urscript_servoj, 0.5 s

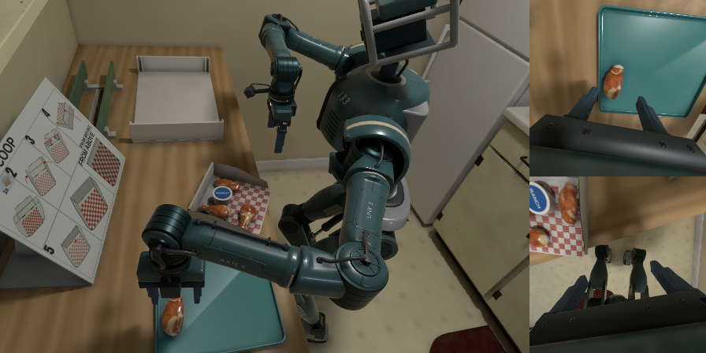R joints 101 8 -83 114 -76 93 -91, 278 39 131, -1 -1 -100, 33 -94 1, 110. L joints 96 87 -89 88 90 -97 -75, 381 557 88, -1 1 -100, -97 -26 1, 68. Torso joints 342. Base. Camera 225 865 737, 6 -73 -68, -98 -18 12
servoj([1.7621, 0.1321, -1.4472, 1.9978, -1.3256, 1.6315, -1.5959]) # right
rq_move(0) # right
servoj([1.6797, 1.5237, -1.5614, 1.5310, 1.5655, -1.6983, -1.3016]) # left
rq_move(98) # left
set_torso([0.342])
set_base([0.000, 0.000, 0.0000])

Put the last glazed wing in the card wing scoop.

servoj([1.6623, 1.5177, -1.5548, 1.4323, 1.5481, -1.6806, -1.3693]) # left
set_base([0.000, 0.000, 0.0002])
